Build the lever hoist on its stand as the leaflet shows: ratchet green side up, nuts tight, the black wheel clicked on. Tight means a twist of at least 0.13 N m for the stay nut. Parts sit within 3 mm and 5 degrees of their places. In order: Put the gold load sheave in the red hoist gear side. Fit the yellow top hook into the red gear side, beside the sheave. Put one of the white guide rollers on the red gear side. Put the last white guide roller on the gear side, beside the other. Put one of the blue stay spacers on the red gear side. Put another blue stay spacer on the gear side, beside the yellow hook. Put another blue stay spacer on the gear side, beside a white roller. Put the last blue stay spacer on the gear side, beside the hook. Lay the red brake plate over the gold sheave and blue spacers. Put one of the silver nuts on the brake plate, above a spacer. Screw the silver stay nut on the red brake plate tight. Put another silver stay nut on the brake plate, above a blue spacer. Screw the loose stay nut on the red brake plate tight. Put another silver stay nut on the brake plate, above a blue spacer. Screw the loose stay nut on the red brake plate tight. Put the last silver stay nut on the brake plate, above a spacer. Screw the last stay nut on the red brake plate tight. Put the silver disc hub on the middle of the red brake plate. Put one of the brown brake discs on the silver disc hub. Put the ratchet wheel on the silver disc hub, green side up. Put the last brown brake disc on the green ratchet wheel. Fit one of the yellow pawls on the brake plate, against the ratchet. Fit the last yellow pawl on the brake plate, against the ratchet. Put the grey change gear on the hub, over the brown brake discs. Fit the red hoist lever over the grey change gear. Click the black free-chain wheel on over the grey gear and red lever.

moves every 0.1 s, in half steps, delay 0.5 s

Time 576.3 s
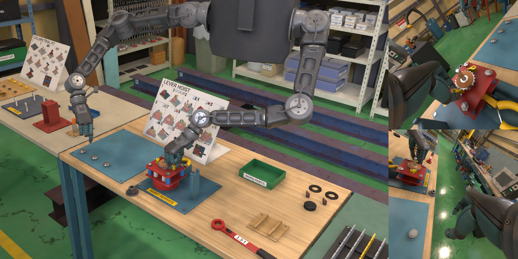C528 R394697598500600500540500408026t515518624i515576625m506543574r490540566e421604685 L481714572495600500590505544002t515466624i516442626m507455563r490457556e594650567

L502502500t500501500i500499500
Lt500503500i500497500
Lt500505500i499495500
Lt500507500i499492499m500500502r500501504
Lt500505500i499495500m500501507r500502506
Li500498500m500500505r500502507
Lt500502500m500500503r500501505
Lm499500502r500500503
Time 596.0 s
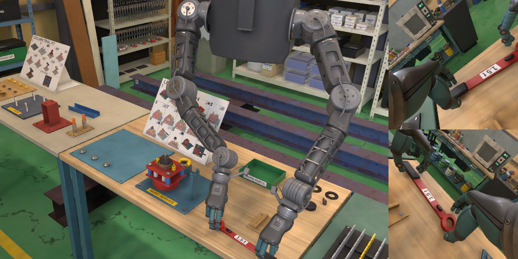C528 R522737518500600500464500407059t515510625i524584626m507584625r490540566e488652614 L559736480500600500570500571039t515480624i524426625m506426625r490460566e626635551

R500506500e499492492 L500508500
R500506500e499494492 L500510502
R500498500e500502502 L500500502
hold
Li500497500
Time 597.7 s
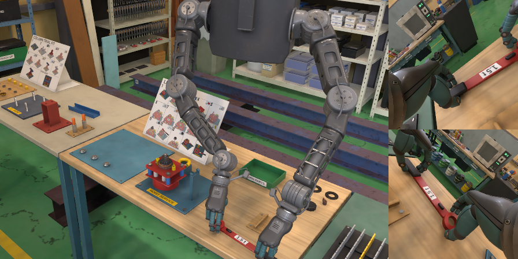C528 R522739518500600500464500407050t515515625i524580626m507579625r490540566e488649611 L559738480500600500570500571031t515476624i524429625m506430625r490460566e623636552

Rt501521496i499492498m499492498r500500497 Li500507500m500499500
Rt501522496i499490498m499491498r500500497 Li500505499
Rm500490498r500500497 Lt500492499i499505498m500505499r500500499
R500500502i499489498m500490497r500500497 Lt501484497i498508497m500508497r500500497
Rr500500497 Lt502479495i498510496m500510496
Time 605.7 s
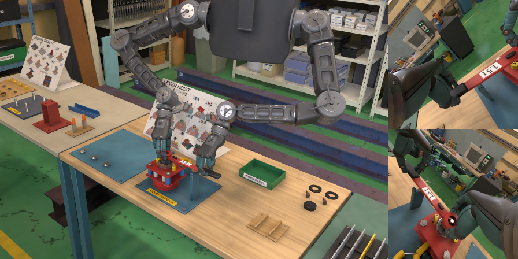C528 R472704580506600494472496404040t515518624i524573625m506574625r490543556e424622673 L512701545505600494565501576022t515475624i524439626m506439625r490457556e616643556

R496498502496502496500 L494488505496500496500
R496498504495502494500 L494488505495500494500
R496498502495500494500 L494486505495502494500
R496498502495500494500 L494486503495502494500
R498502502 L494492503
R500506502498500498500 L496500500
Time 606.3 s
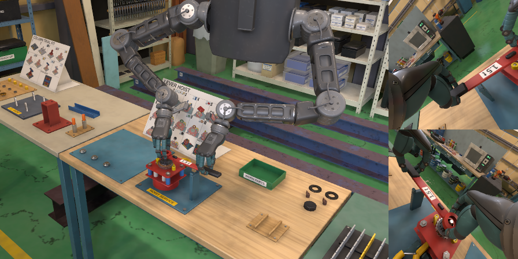C528 R472704579506600493472495404040t515518624i524573625m506574625r490543556e424622673 L512699545506600493565502576022t515475624i524439626m506439625r490457556e616643556

R502506498 L500504500
R504504498 L502504498
R504502496 L502502498
R504502496 L504502496
R504502496502500502500 L504506496502500502500
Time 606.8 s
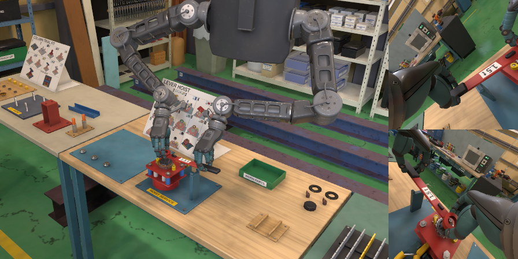C528 R471704580510599490471493405040t515518624i524573625m506574625r490543556e424620675 L511697546510599489565502576022t515475624i524439626m506439625r490457556e613642556

R504504496504500504500 L504508496504500504500
R504504498504500504500 L504510498504500504500
R504504498502500504500 L504510498502500504500
R500498500498500498500 L500496500498500500500
hold
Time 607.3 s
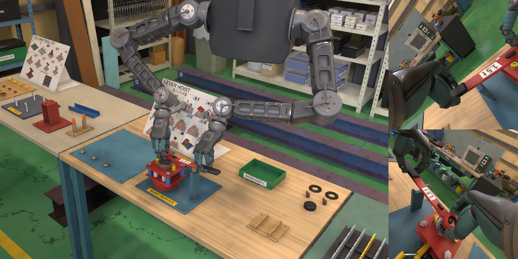C528 R471705580510599489471493405040t515518624i524573625m506573625r490543556e424621675 L511698546510599489565502576022t515475624i524439626m506439625r490457556e613642556

hold
hold
hold
hold
L498498500
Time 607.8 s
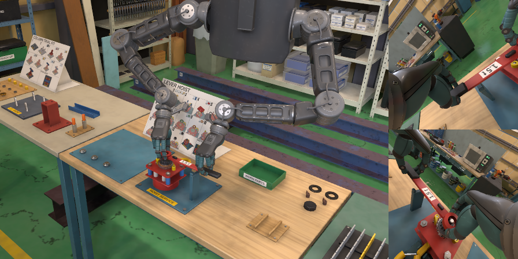C528 R472705580509599491471494404040t515518624i524573626m506573625r490543556e424621674 L512700545508599492565501576022t515475624i524439626m506439625r490457556e615643557

R500496500t502521496 L498494500i499508498
R500492500 L498490500500500498500
R498492502498500498500 L496488502
R496494502496500496500m501492499 L494488505498500496500
R494498505 L493490507498500496500
R496500502498502496500 L494494505498500496500
R498504500 L496502500
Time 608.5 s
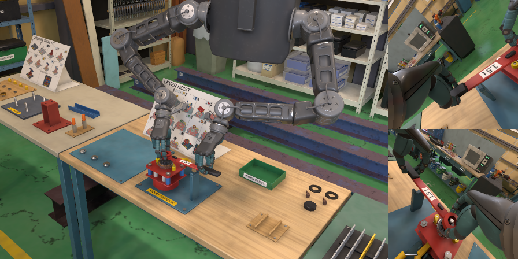C528 R472705580510599490471494404040t515518624i524573625m506573625r490543556e424621675 L512699545508599491565502576022t515475624i524438626m506439625r490457556e615643556

R502506498 L500504498
R504504496 L502504498
L504502498
R504500496502500502500 L504504498502500502500
R504502498502498504500 L504508498502500504500
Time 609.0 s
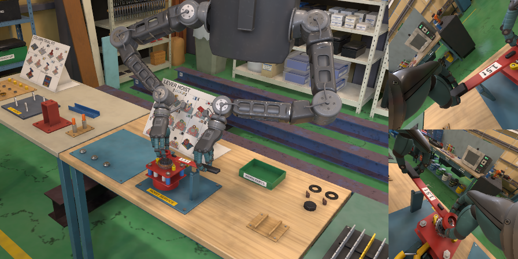C528 R471704581512599489470492405040t515518624i524573626m507574626r490543556e423619676 L511697546511599489565501576022t515475624i524438626m506439625r490457556e613643556

R504502498502498504500 L504510498502500504500
R504504498502500504500 L502510498502500504500
R504504498504500504500 L502510498504498504500
R504506498504500504500 L502510498504498504500
R502498500500500500500m499491497 L500494500500500500500
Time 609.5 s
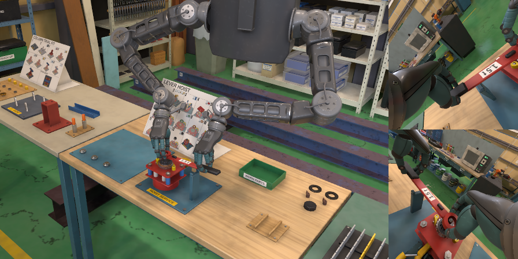C528 R471705580512599489470493405040t515518624i524573626m507574626r490543556e424620676 L511698546511599490565501576022t515475624i524438626m506439625r490457556e613643556

hold
R500500500
hold
hold
hold
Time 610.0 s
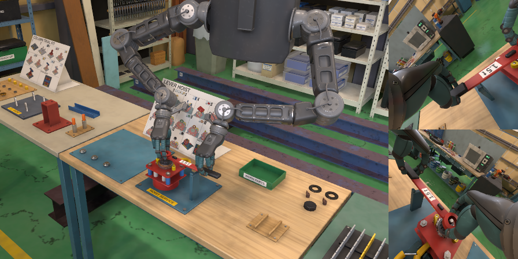C528 R472705580508599492471495405040t515518624i524573626m507574626r490543556e424622674 L512701545507599493565501576022t515475624i524438626m506439625r490457556e615644557

R502500498500500502500
R502502498 L500498500502500502500
R502504498
hold
R500502500
R502502500
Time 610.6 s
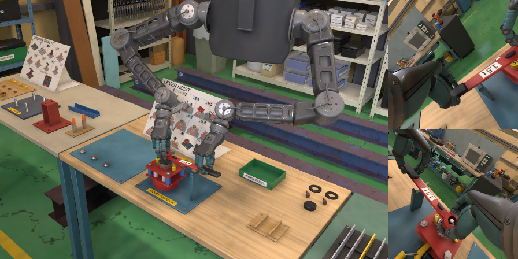C528 R472705580509599491471494405040t514518624i524573626m506573625r490543556e424621674 L512700545508599492565501576022t515475624i524438626m506439625r490457556e615643557

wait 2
R500502502
hold
R502502500
R500498498
hold
R500498500
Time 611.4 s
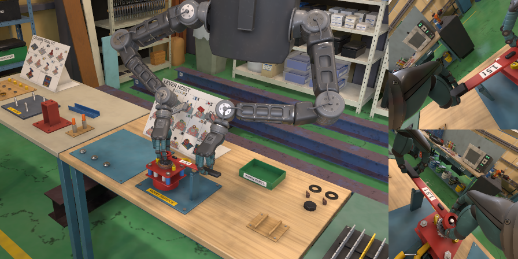C528 R472705580508599491471494405040t514518624i524572625m506573625r490543556e424622674 L512700545507600493565501576022t515475624i524438626m506439625r490457556e616643557

R502496502t504522496i498490498
R502498500
R500500498
R500504496
hold
hold
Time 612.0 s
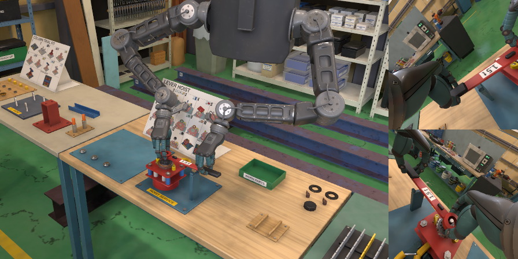C528 R472705580508599492471494405040t514518624i524572626m506573625r490543556e424622674 L512700545507600493565501576022t515475624i524438626m506439625r490457556e616643557

R500502500
hold
R498502502
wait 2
R500502500
R502498498
R502500496
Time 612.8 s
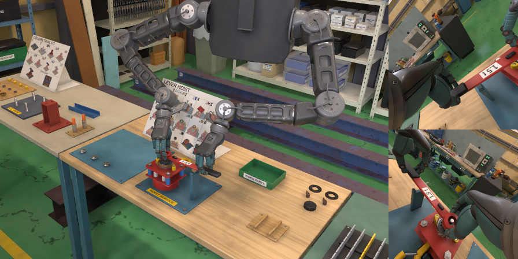C528 R472705580508599491471494405040t515518624i523573626m506573625r490543556e424622674 L512700545507600493565501576022t515475624i524438626m506439625r490457556e616643557

R502498496
R500496496
R500498496
R500500498
R500502500
hold
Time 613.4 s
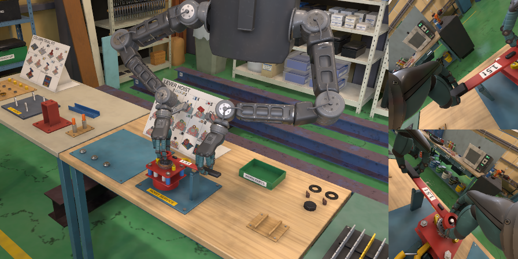C528 R472705580508599492471494405040t515518624i523573626m506573625r490543556e424622674 L512700545507600493565501576022t515475624i524438626m506439625r490457556e616643557

R500504500
hold
R500502498
R498500500t503521495i499490498
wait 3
R500502500
hold
R496500500
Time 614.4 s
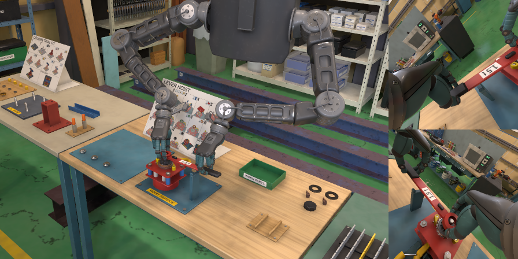C528 R472705580508599492471494405040t514518624i523573626m506573625r490543556e424622674 L512700545507600493565501576022t515475624i524438626m506439625r490457556e616643557

hold
R498498500
R500496502 Lt501479494m500511495
R498496504
R498498502
R500496500
R502498498
hold
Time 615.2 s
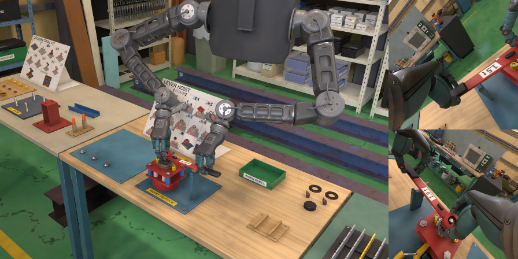C528 R471705580508599492471494405040t515518624i523573626m506573625r490543556e424622674 L512700546507600493565501576022t515475624i524438626m506439625r490457556e616643557

R500502498
R500504500
R500504500
R500504500
R502504502
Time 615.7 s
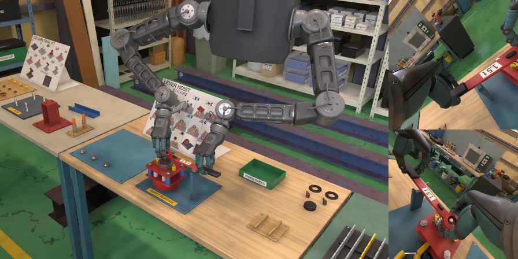C528 R472704580508599492471494405040t515518624i523573626m506573625r490543556e424621675 L512700546507600493565501576022t515475624i524438626m507439625r490457556e616643557

R502502502
R504500500
R502500500
hold
R502502500
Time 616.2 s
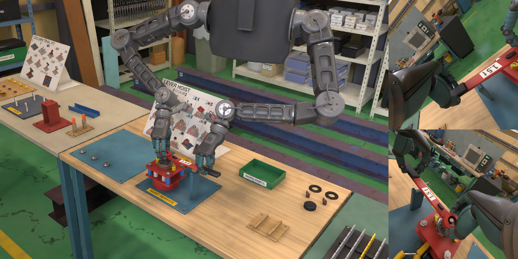C528 R472705580508599491471494405040t515518624i523573626m506573625r490543556e424622674 L512700545507600493565501576022t515475624i524438626m507439625r490457556e616643557

R502504500
hold
R504502498
R504500500
hold
R500502502
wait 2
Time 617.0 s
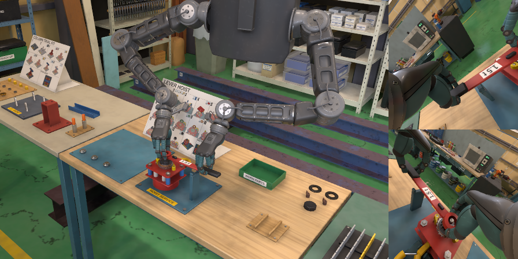C528 R472705580508599491471494405040t515518624i523573626m506574625r490543556e424622674 L512700545507600493565501576022t515475624i524438626m507439625r490457556e616643557

R502502500
R504500496
R503500494
R503498494
R501496494
R500496496
R500498498 L498498500
